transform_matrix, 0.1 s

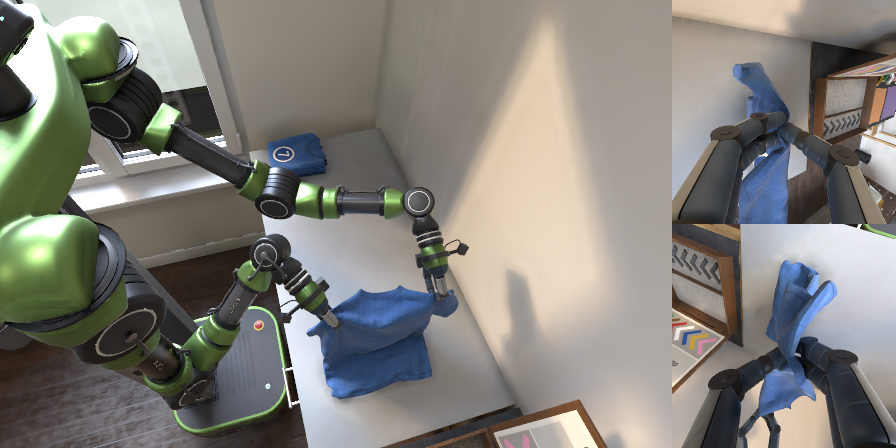R 415 -203 1061, 37 -30 -88, -32 85 -43, 0, tips 0 -4 141, 12 6 144, -12 7 145. L 686 -202 1060, 11 -49 -86, -11 -87 48, 0, tips 0 5 142, 12 -7 145, -12 -7 145. Base. Camera 342 -490 1925, 15 54 -83, 97 -25 1
right matrix: -0.873 -0.322 0.367 0.415 -0.440 0.845 -0.304 -0.203 -0.212 -0.426 -0.879 1.061; gripper: 0.000; thumb: 0.000 -0.004 0.141; index: 0.012 0.006 0.144; middle: -0.012 0.007 0.145
left matrix: 0.988 -0.107 0.108 0.686 -0.040 -0.870 -0.491 -0.202 0.146 0.481 -0.865 1.060; gripper: 0.000; thumb: 0.000 0.005 0.142; index: 0.012 -0.007 0.145; middle: -0.012 -0.007 0.145
base: 0.000 0.000 0.000

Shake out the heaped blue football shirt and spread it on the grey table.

right matrix: -0.852 -0.328 0.408 0.415 -0.457 0.845 -0.276 -0.172 -0.254 -0.422 -0.871 1.031; thumb: 0.000 0.008 0.134; index: 0.012 -0.004 0.140; middle: -0.012 -0.004 0.139
left matrix: 0.986 -0.125 0.108 0.687 -0.059 -0.876 -0.478 -0.170 0.155 0.465 -0.872 1.030; thumb: 0.000 -0.008 0.135; index: 0.012 0.006 0.139; middle: -0.012 0.004 0.139
